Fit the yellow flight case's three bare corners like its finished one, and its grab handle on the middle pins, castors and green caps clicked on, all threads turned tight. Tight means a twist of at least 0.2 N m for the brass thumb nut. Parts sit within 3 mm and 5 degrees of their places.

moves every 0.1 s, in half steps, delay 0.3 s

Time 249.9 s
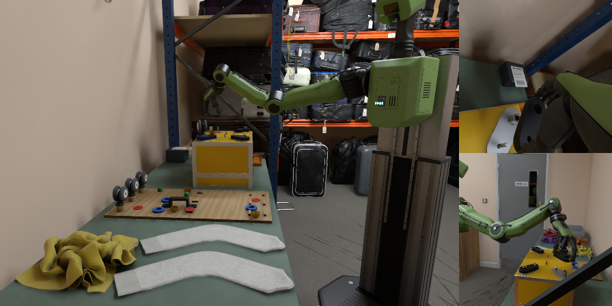C512 R481526610517597515436499577089t515496624i524600625m506600625r489543556e555512587

R502498498
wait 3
R500504498
R500510498502500498500
R500520498
R500526498505500497500
R502532498
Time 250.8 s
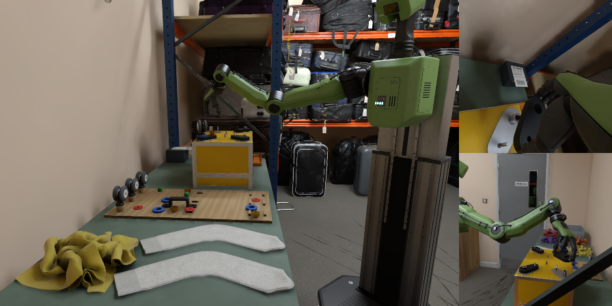C512 R481527610517597515436499577089t515496624i524600625m506600625r489543556e555512587

R501532496505500497500
R501530496
R500526498502500498500
R502520500502500498500
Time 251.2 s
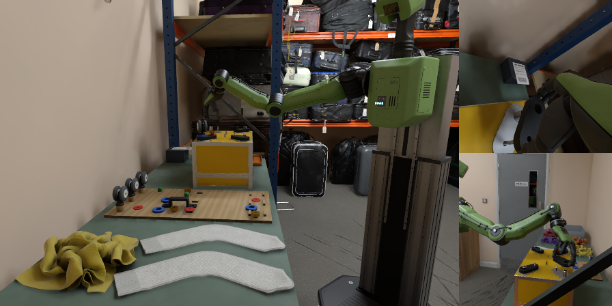C512 R481533610519597518436498577089t515496624i524600625m506600625r489543556e556515587

R500516498
R500512498
hold
R500502500500500500500
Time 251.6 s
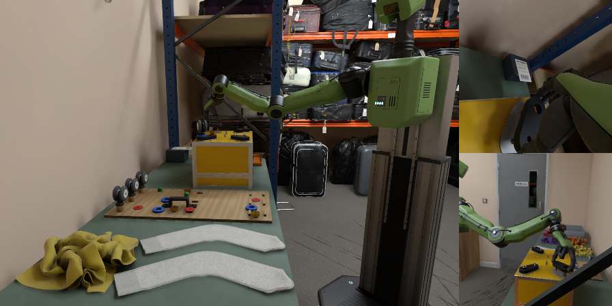C512 R481539610521596520436498577089t515496624i524600625m506600625r489543556e556518587

hold
hold
hold
hold
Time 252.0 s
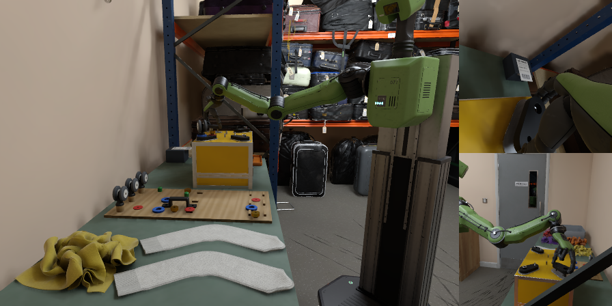C512 R481540610521596520436498577089t515496624i524600625m506600625r489543556e557519587

R502502500
R502508500
R500514498500500498500
R500518498
R500516500
R500510500502500500500
hold
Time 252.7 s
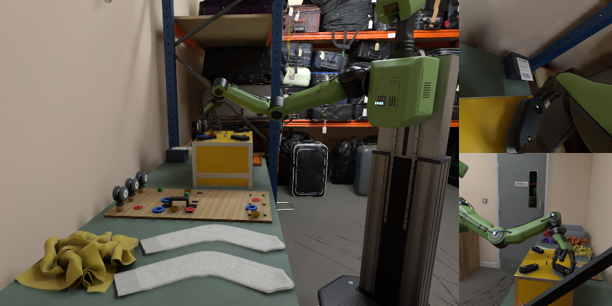C512 R481542609521596520436498577089t515496624i524600625m506600625r489543556e557519586

hold
hold
hold
R500500500
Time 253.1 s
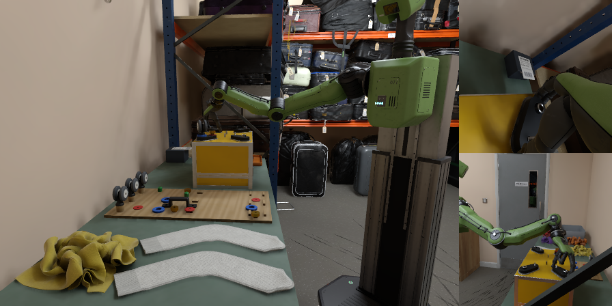C512 R481544610522595521436498577089t515496624i524600625m506600625r489543556e557520586

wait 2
Rt501524502i498487502m501489501
Rt500508501i499496501m500496500
Rt500499500i500501500m500501500
Rt500499500i500502500m500502500
Rt500498500i500503500m500503500
Rt500497500i500504500m500504500
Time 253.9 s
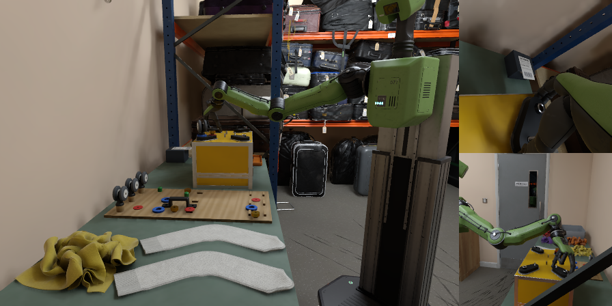C512 R481545610522595521436498577091t515495624i524601625m506601625r489543556e557520586

Rt500495499m500504500r500498504
Rm500502500r500499505
Rr501499505
Ri500501500r501499505
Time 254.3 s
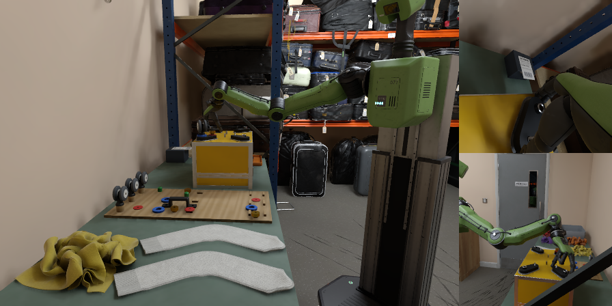C512 R481545610522595521436498577096t515491624i524606624m506605626r489543556e557520586

Rr500499505
Rr500499504
hold
R502492500
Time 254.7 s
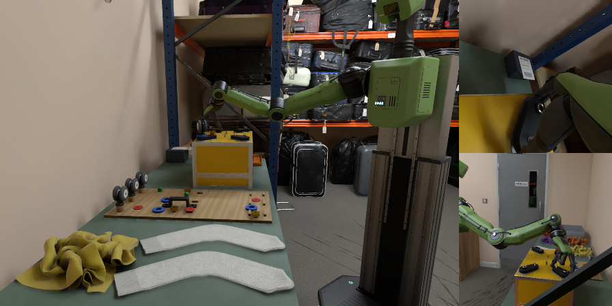C512 R481544610522595521436498577096t515488623i524605625m506606626r490541563e557520586

R502482500
R500462500498500502500
R500446498495500503500
R502448498497500504500
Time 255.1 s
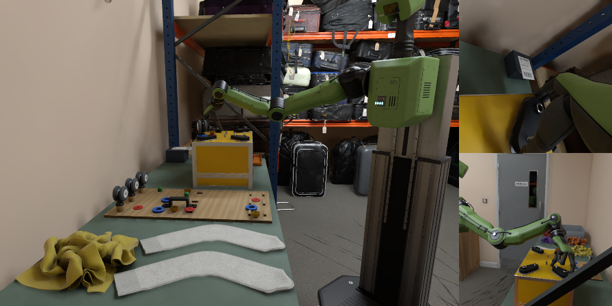C512 R481543610522595521436498577096t515488623i524605624m506606626r490540566e557520587

R502464500497500504500
R500482500
hold
R500500500
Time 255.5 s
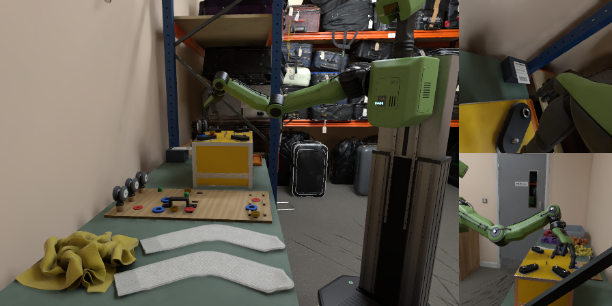C512 R481534609519596519436498577096t515488623i524605624m506606626r490540566e556516587

hold
hold
R500488500500498502500t500508501i500489501m500492500
R500474500t500511501i500486501m500489500
R502450500497496506500t500513501i500487500m500489500
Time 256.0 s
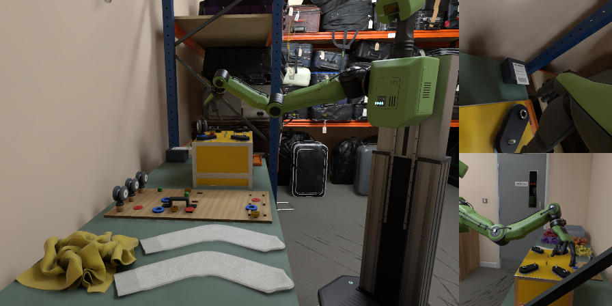C512 R481532610519597518436498577096t515488623i524605624m506606626r490540566e556515587

R502430498495494507500t500512500i500489500m500489500
R502420498495494509500t500512500i500488500m500488500
R504426501495492509500t500512500i500488500m500488500
R504446501495494507500t500512500i500489500m500488500
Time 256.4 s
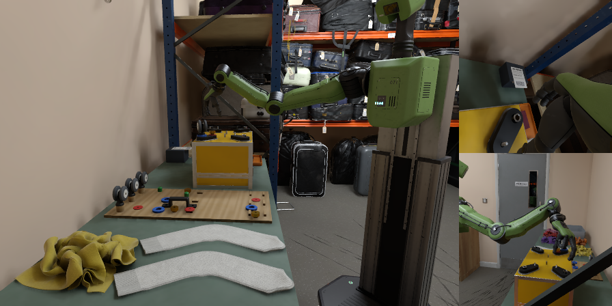C512 R481524610516597517434497575076t515501624i524590625m506594626r490540566e555513587

R502468500t500511500i500495500m500488500
R500486500t500509500i500495500m500494500
Rt500502500i500496500m500495500
Rt500503500
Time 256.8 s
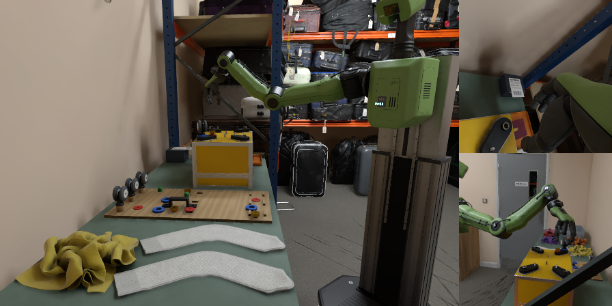C512 R481511609509599514431496573046t515516624i524575626m506578626r490540566e554507588

Rt501506499i500496499m500495499r500500499
R500500500t500502500i500499500m500499500r500500501
Ri500501500r500500501
B500500503
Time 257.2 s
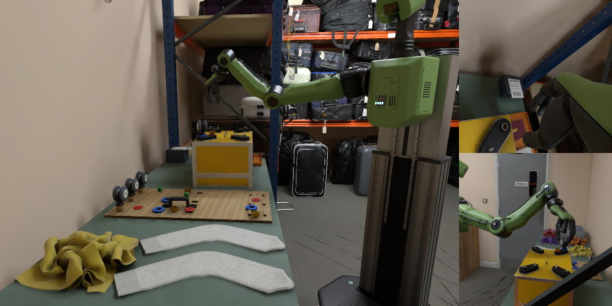C512 R481510609509599514431496573034t515522624i524571625m506571626r490540566e554506588

B500500511
B500500524
R499500496 B500500536
R499500494500498500500 B500500547
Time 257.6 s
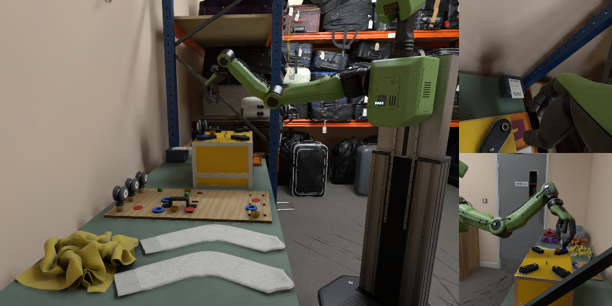C512 R481510609509599514431496572032t515523624i524571625m506571626r490540567e553506587

B500500556
B500500564
R503500496 B500500570
B500500575
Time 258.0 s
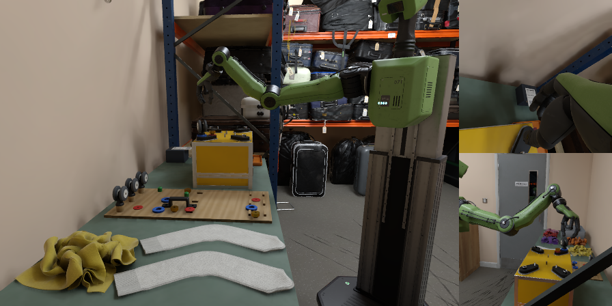C512 R472510586507599514422497563032t515523624i524571625m506571626r490540567e548506576

B500500576
R500498500500500502500 B500500576
B500500575
B500500571
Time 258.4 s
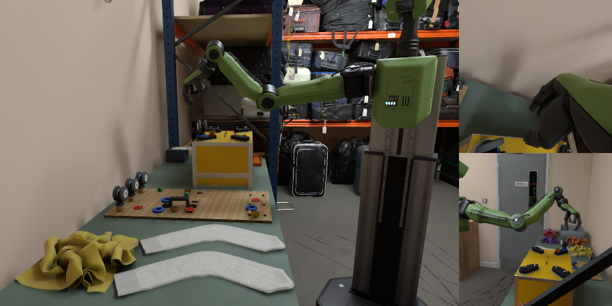C512 R463510536504599516409496542032t515523624i524571625m506571626r490540567e539506542

R502500500 B500500564
B500500556
B500500547
R499498504 B500500537
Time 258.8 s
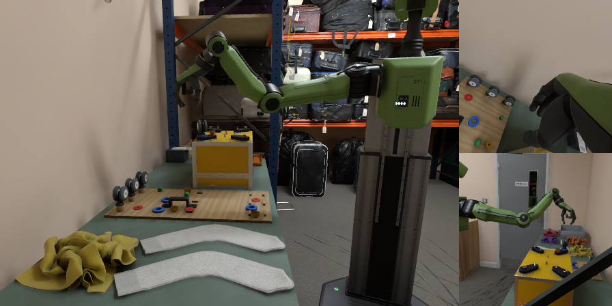C512 R465510497500599516403496524032t515523624i524571625m506571626r490540567e538506520

B500500525
R499498504 B500500512
R499500506500500500500 B503500503
R499500504 B509500499
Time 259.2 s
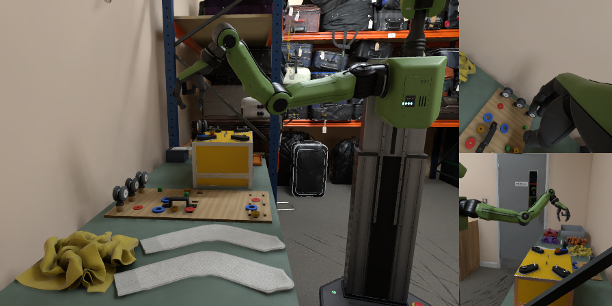C512 R471510469498599516401496511032t515523624i524571625m506571626r490540567e540506499

B519500499
B529500499
B538500500
B545500500
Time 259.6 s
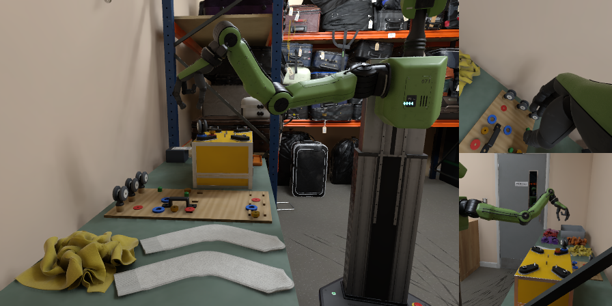C512 R470509467498599516401496510032t515523624i524571625m506571626r490540567e540506497

B552500500
B557500499
B562500500
B566500500
